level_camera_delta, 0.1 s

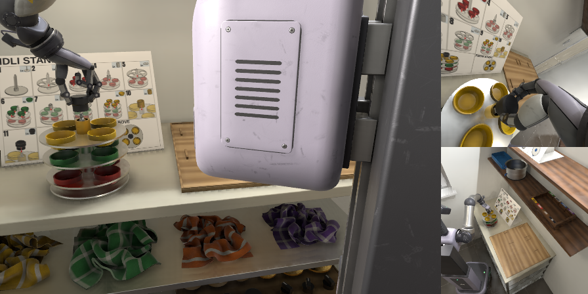R -306 181 776, 0 100 0, 71 0 70, 32, tips 12 18 104, 20 62 105, 4 61 105, -8 36 47. Base. Camera 384, 0 35 94, 100 0 0

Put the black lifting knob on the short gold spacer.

R502500501500500500486t503527492i498485496m500488496r500500500
